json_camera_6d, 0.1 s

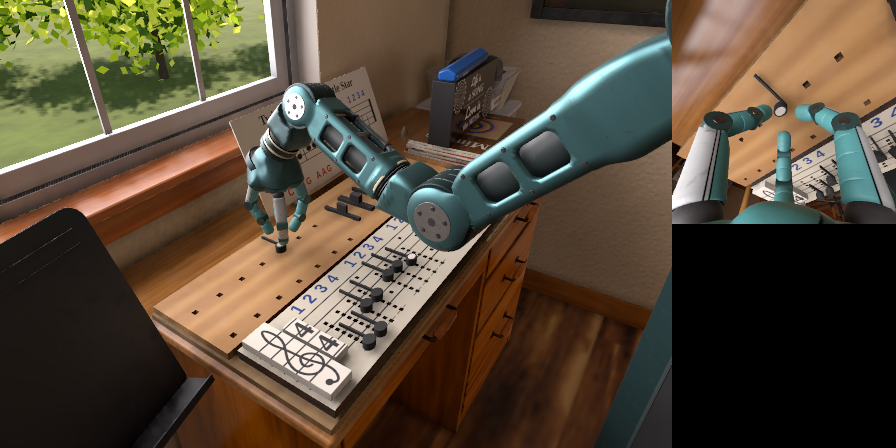R -97 9 849, 4 85 53, 94 15 -30, 33, tips 0 -25 152, 21 12 152, -22 13 153. Base. Camera 528, -3 -85 -53
{"arm": {"position": [-0.097, 0.009, 0.849], "rotation": [0.335, -0.509, 0.793, 0.941, 0.149, -0.302], "gripper": 0.033, "thumb": [0.000, -0.025, 0.152], "index": [0.021, 0.012, 0.152], "middle": [-0.022, 0.013, 0.153]}, "base": [0.000, 0.000, 0.000]}

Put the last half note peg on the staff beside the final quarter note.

{"arm": {"position": [-0.102, 0.019, 0.854], "rotation": [0.335, -0.509, 0.793, 0.942, 0.155, -0.299], "gripper": 0.033, "thumb": [0.000, -0.025, 0.152], "index": [0.021, 0.012, 0.152], "middle": [-0.022, 0.013, 0.153]}, "base": [0.000, 0.000, 0.000]}
